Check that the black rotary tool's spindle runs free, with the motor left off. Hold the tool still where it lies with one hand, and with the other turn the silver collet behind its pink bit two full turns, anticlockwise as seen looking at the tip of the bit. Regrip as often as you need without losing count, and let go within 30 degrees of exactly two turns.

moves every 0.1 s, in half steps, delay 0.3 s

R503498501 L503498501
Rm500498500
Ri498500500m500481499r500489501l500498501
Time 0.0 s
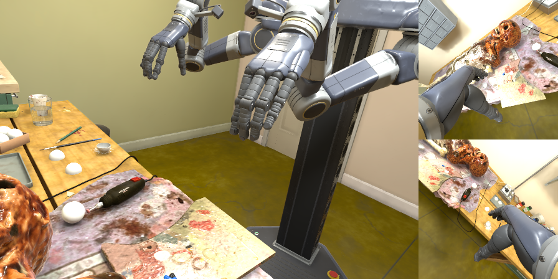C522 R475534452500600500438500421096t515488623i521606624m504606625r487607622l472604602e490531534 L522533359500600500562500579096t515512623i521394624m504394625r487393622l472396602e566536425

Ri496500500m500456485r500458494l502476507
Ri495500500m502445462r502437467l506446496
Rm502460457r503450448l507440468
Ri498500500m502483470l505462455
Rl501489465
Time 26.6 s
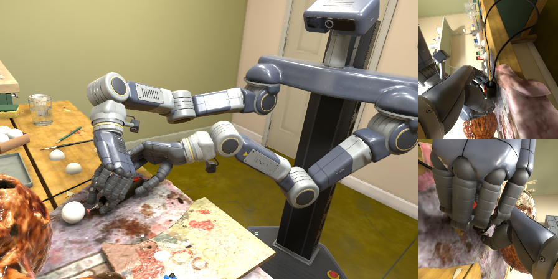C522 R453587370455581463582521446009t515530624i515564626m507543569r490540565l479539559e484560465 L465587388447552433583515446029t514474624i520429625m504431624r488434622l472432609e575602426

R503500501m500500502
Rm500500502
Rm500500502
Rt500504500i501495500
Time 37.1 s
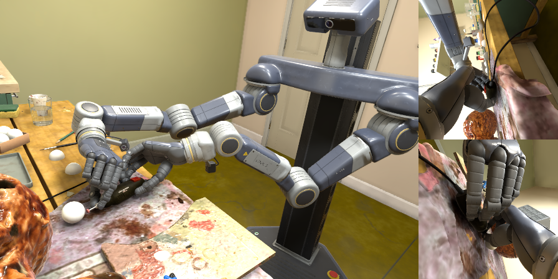C522 R452587370497571430574455451000t514537624i517557625m507544566r491541559l479541553e485575469 L465586388447552433583515446030t514474624i521429625m504431625r488434622l472432609e575602426

Rt501500500i500499500
R502500499501500502500t500499500i500502500
R502500499t500498500i500503500
R503498501501500502500t500496500i500504500
R503498501503500505500t500495500i499505500m500500502r500500502l500499501
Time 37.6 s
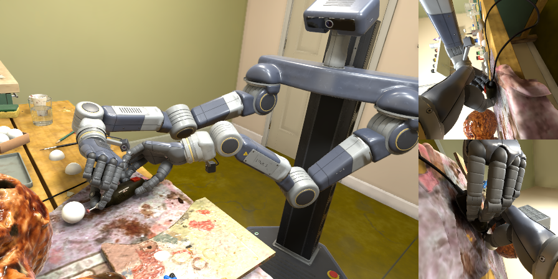C522 R452587370497571430574455451000t514536624i516557625m507544566r491541559l479541553e485575469 L465586388447552433583515446030t515474624i521429625m504431625r488434622l472432609e575602426

R503496498514500520500t501496500m500500505l500498503
R507494496528500537500t501498500
R512492493542500554500m499500505r500500502l501499503e491442492
R514494492551500566500m499500502l500500502e494426478
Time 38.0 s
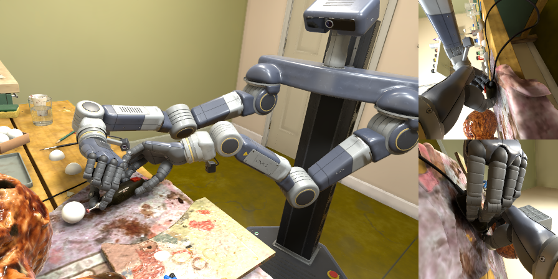C522 R452587370496572431575456451004t514533624i516560625m507544566r491541559l479541553e484575469 L465586388447552433583515446030t514474624i521429625m504431625r488434622l472432609e575602426

R516498491555500570500m500500502r499500502l500500502e510426465
R516502491554502568500m500500502r499500502l500500502
R512502493545502560500r500500502
R509502495534502545500r500500502 Lt505487497i499513497m500502499
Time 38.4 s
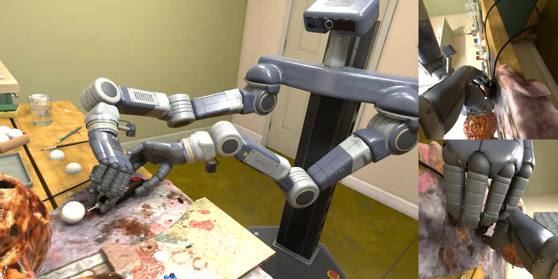C522 R453587370466582454583504445008t515530624i516563625m506543572r491541563l479539557e483564468 L465586388447552433583515446030t514474624i521429625m504431625r488434622l472432609e575602426

R503500498519502526500l500500501
Ri499501500
Lt505486496i500514496
Lt505485496m501502500
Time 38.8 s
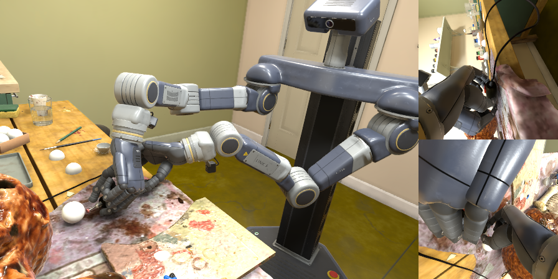C522 R454587369431570482569557455008t515530624i516563625m506543574r490541565l479539559e488553458 L465586388447552433583515446030t515474624i521429625m504431625r488434622l472432609e575602426

Rt500505500i500497500
Ri500496500 Lt505482495i499515496m501503499
R503500501499500498500t500505500 Lt505481495i499516496
Rt500505500i500496500
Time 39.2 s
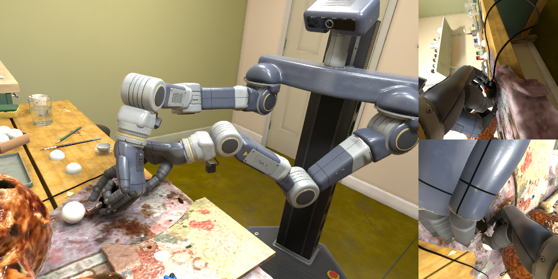C522 R454587369428568485566561456009t515530624i515564625m506543574r490541566l478539560e488552457 L465587388447552433583515446029t515474624i521429625m504431624r488434622l472432609e575602426

R503500501t500505500i500496500
R503502501499500498500t500500499i500496500
R502500499497500495500t501499499i501495500
R498498501486498480500t501505499i500498500
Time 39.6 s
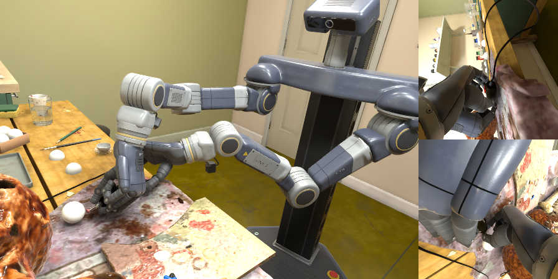C522 R454587369429568484567560456002t515534625i516560625m506543574r490541566l478539560e488553457 L465587388447552433583515446029t515474624i520429625m504431624r488434622l472432609e575602426

R496496505473498465500t501511498i501496498m500500498r500500498l501501498
R492496509459498447500m500500497r500500497e474538544
R492498509449498434500t501508498m500500497l501500497
R492500509444500428500i501495498m500500497r500500497l500500498
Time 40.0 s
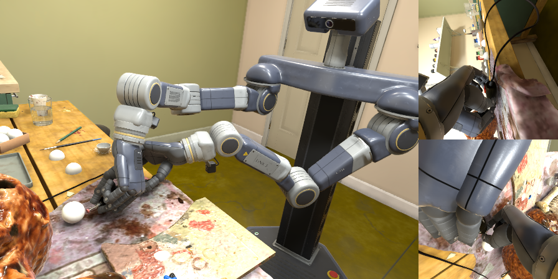C522 R454587369434572481571553453001t515534625i516556626m506543574r490541566l478539560e487554459 L465587388447552433583515446029t515474624i520429625m504431624r488434622l472432609e575602426

R492502509445500430500m500500497r500500497l500500498
R492504507453500441500m500500497l500500498 L502510499501502497500
R497504504463500454500
R501502502481500474500m500500497r500501498l500501498
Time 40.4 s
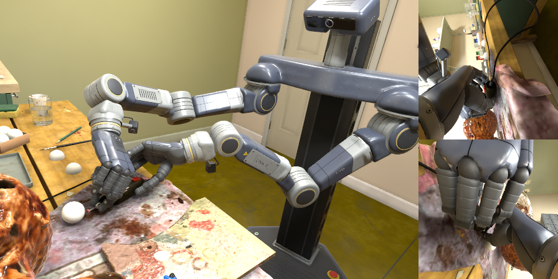C522 R453587370470582451583497444000t514537625i516557625m506544571r490541562l479539557e483565468 L465587388447552433583515446029t515474624i520429625m504431624r488434622l472432609e575602426

R503502501495500491500
R504500500
hold
Rt501504499i500496499
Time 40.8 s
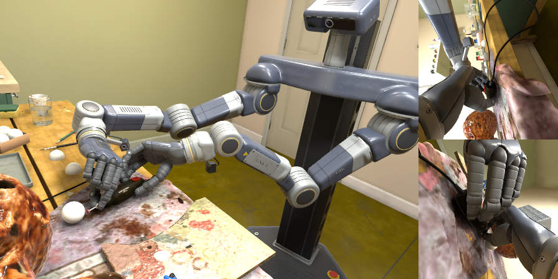C522 R452587370497571430575455451000t514537625i516558625m506544568r490541560l478540555e485575469 L465587388447552434582514445029t515474624i520429625m504431624r488434622l472432609e575602426

Rt500501500i500498500
Rt500499500i500501500
R504500500501500502500t500498500i500502500
Rt500497500i500504500
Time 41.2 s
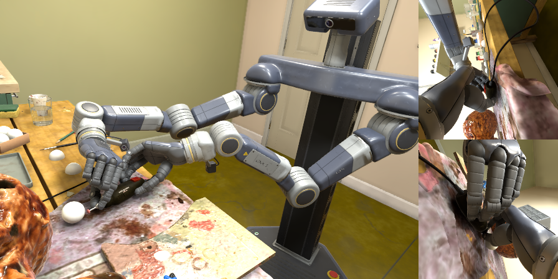C522 R452587370497571430574455451000t514537625i516558625m506544566r490542559l478541554e485575469 L465587388447552434582514445029t515474624i520429625m504431624r488434622l472432609e575602426

Rt501496500i500505500
R502498499503500505500t501494500i499504500m500499503r500499503l500499502
R503494498514500520500t501496500m500500505r500499505l501498503
R507494496528498537500m500500505l501498503e491460500
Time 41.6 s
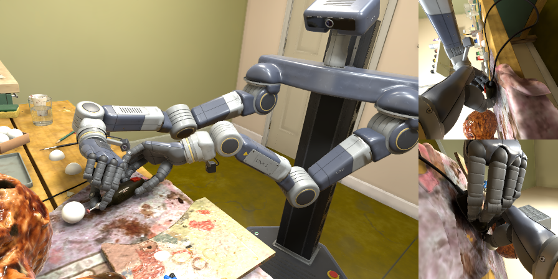C522 R453587370496572430575456451003t514534625i516560625m506544566r490542559l478541554e485575469 L465587388447552434582514445029t515474624i520429625m504431624r488434622l472432609e575602426

R510494494542498554500m500501505r500500504l501499502
R512494493551500566500m500500502r500500502l500500502
R516496491555502570500m500500502r500500502
R516502491554502568500 Lt504481495
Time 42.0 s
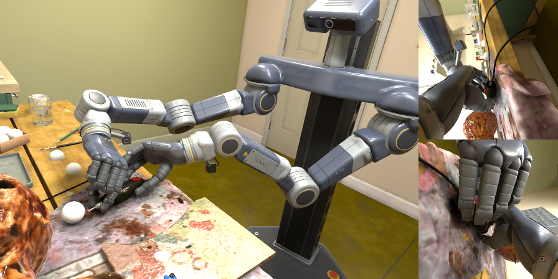C522 R453587370482579442582479446009t515530625i515564625m506543571r490540564l479538557e483571469 L465587388447552434582514445029t515474624i520429625m504431624r488434622l472432609e575602426

R512502493545502560500l500501501
R509502495533502546500e523462459
R505500497519502526500
hold
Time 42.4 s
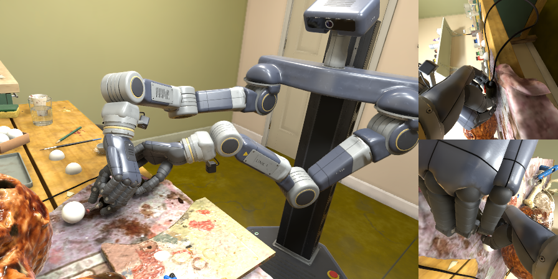C522 R454587369440576475575543450009t515529625i515564625m506543573r490540566l479539558e485557462 L465587388447552434582514445029t515474624i520429625m504431624r488434622l472432609e575602426

R501500502
hold
Rt500506500i500496500
Rt500507500i500495500
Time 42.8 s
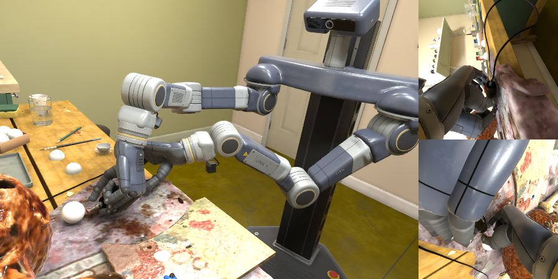C522 R454587369428568485566561456009t515529625i515564625m506543574r490540566l478539559e489552457 L465587388447552434582514445029t515474624i520429625m504431624r488434622l472432609e575602426

Rt500507499i500495500
R502502499499500498500t500506499i501495500m500500501
Rt500501500i501495500
R503502501i500497500
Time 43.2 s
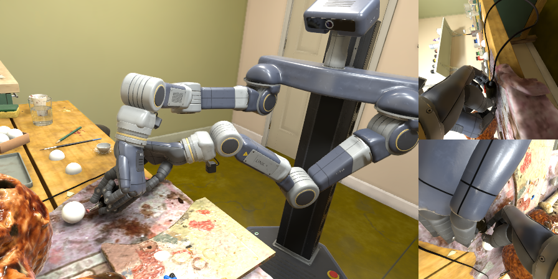C522 R454587369428568485567560456003t515534625i515561626m506543574r490540566l478539559e488552457 L465587388447552434582514445029t515474624i520429625m504431624r488434622l472432609e575602426

R501500502498500497500t501506498i500496498m500500499r500500499
R497498504485498481500t501508497i500496498m500500497r500500497l501500497
R496496505472498463500t501510497i501494498
R493496508460498445500t501508498m500500497r500500497
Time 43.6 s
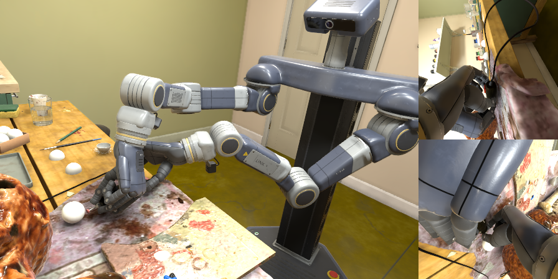C522 R454587369429569484567559456000t514534625i516556626m506543574r490540566l478539559e488552457 L465587388447552434582514445029t515474624i520429625m504431624r488434622l472432609e575602426

R492496509449498434500m500500497r500500497l500500498
R489498509445500430500m500500497l500500498e488566536
R489502509445500430500e498564524
R492504507452500440500t502507498m500500497r500501498l500501499e507556512 Lt503482495i501517496m500503500
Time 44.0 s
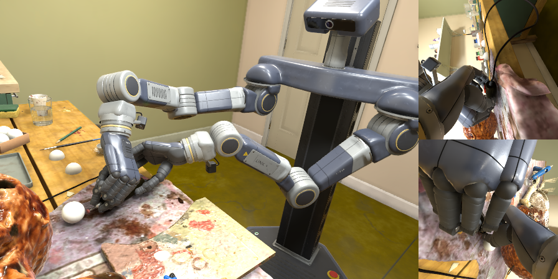C522 R453587370454581465581523446000t514536624i516557626m507543571r490540562l479539556e485558463 L465587388447552434582514445029t515474624i520429625m504431624r488434622l472432609e575602426

R496504505463502454500e508544502
R501502502479502475500
R503502501
Lt503484496i499515496
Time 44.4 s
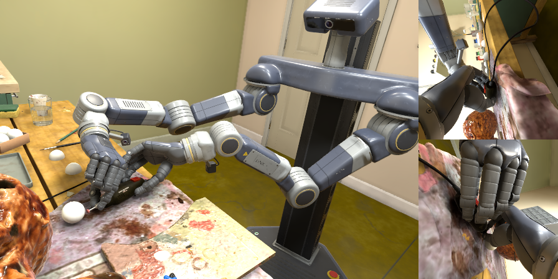C522 R452587370492574434577463449000t514537624i516557626m507544567r490541560l479540554e483572470 L465586388447552434582514445029t514474624i521429625m504431625r488434622l472432609e575602426

Lt503485496
Rt502505499i501495499 Lt503486496
Rt500502500i500498500 Li500514496m500502499
Rt500499500i500501500
R503500498503500501500t500498500i500502500 Lt503484496i500515496
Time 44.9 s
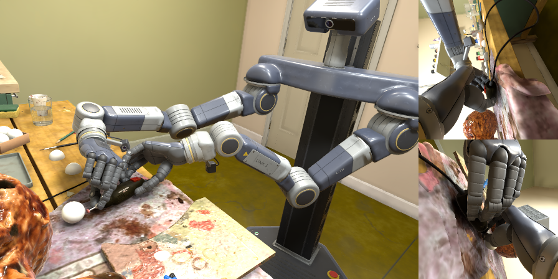C522 R452587370496571429574455451000t514537624i516557626m507544567r490541559l479540554e484575470 L465586388446552434582515445029t514474624i521429625m504431625r488434622l472432609e575602426

Rt501497499i500503499 Lt504481495i499516496m500503500
R504498500501498502500t500496500i499504500 Lt504479494i499517495
R503498501503498505500t500494500i499506500m500500502r500500502l500500502 Lt504478494i499518495m501505499r500501500l500502500
R504496500514500520500t500496500i499504500m500499504 Li500518495
